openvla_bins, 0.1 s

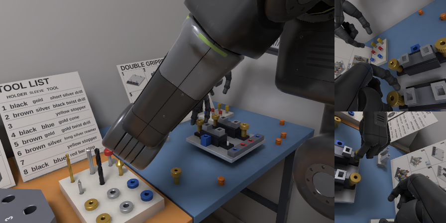R 201 -78 950, 5 93 36, -97 13 -20, 21, tips 15 22 124, 15 73 125, 6 44 74, -10 40 66, -22 39 60. L 111 30 829, 4 93 37, -51 33 -79, 7, tips -2 -31 125, 31 -61 126, 7 -45 69, -10 -42 62, -21 -40 56. Base. Camera 425, -4 -93 -36

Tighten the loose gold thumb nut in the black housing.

128 128 128 128 128 128 56 128 128 128 128 128 128 128 128 128 128 128 128 128 128 128 128 128 128 128 128 128 49 133 129 128 124 127 128 128 128 128 128 128 128 128 128 128 128 128 128
